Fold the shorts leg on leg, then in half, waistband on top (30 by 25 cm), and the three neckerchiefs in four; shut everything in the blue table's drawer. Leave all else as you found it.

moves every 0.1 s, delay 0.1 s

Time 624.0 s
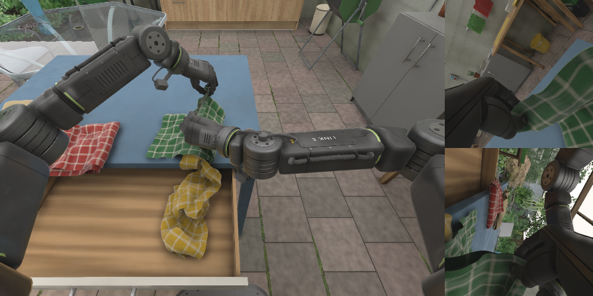C550 R482587338475541588404478483000t514536602i518548605m503549605r490545602l477546592e589564301 L487585374508595531401512490000t513463602i517454604m504455604r489458602l477457592e415562304 E500550

R484501501501496491500 L483502502500500497500
R485501501501497492500 L484502502500500497500
R486501500501497493500e484483509 L486501502
R488501500501498494500e484483508 L488501502500500498500
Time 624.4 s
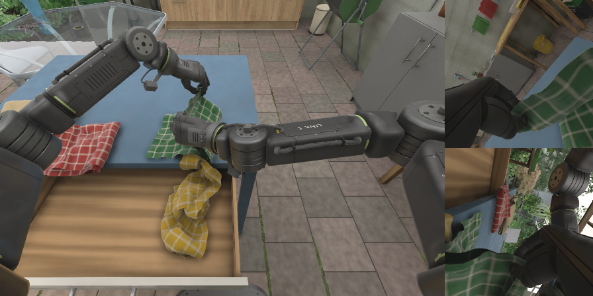C550 R477587339476543587403488479000t514536602i518548605m503549605r490545602l477546592e583558305 L482586375512594531402515490000t513464602i517454604m504455604r489458602l477457592e412564303 E500550

R492500500501498496500e489488505 L492501501
hold
Rm500497499
hold
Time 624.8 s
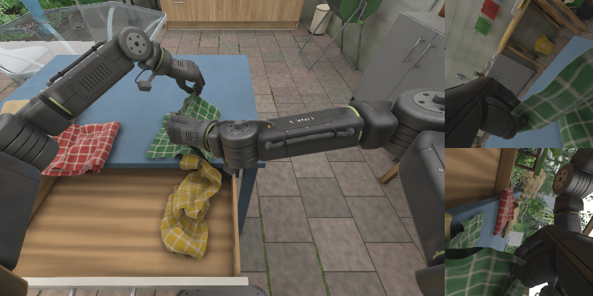C550 R475587340476543587403492477000t514536602i518548605m503549605r490545602l477546592e581555306 L480586376513594530402516490000t513464602i517454604m504455604r489458602l477457592e412564302 E500550

Rr500499500
Rl500499500
hold
L501499499
R501499497 L502499499
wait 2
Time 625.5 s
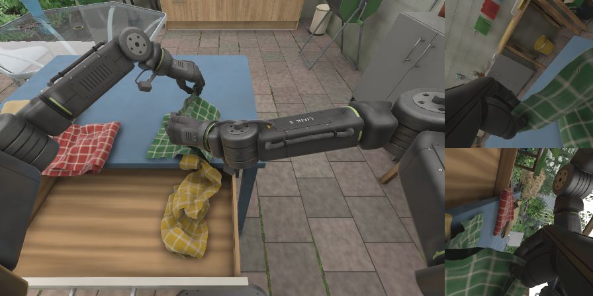C550 R475587339476543587403492477000t514536602i518548605m503549605r490544602l477545592e581555306 L480586376512594531402516490000t513464602i517454604m504455604r489458602l477457592e412564302 E500550

hold
hold
R497500499500499498500 L497500500500500498500
R494501500501499495500 L493501501500499496500
R490502500501498492500m500497499 L488503502500499495500
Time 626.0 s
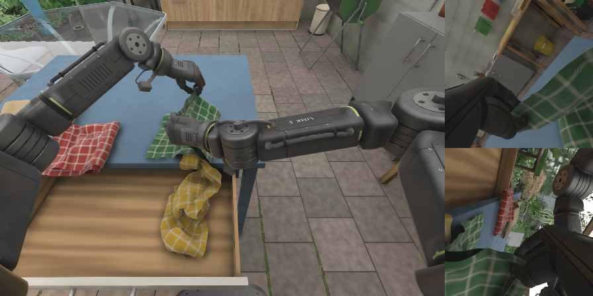C550 R474588339476543587403493477000t514536602i518547605m503549605r490544602l477545592e580554306 L479586376514594530402518490000t513464602i517454604m504455604r489458602l477457592e411565302 E500550

R487503500502497490500 L485504502500499493500
R485504500502497488500 L483506503499500492500
R484506501502496487500 L482507503499500491500
R483507501502496486500 L482509503499500491500
